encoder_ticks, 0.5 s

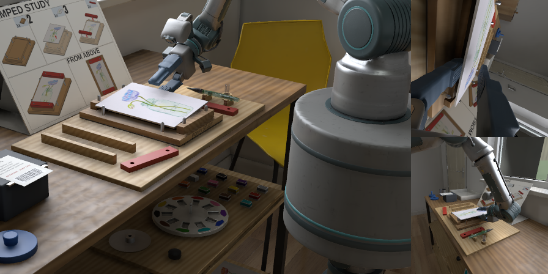R joints 5 65 83 57 87 -62, 560 165 849, -36 87 -33, -12 30 94, 30. Torso joints 171. Base. Camera -788 1079 1410, 72 -57 -40, -61 -79 5
2103,2792,2988,2701,3037,1344,30,171,0,0,2048

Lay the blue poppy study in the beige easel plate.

2105,2796,2983,2698,3039,1346,43,171,0,0,2048
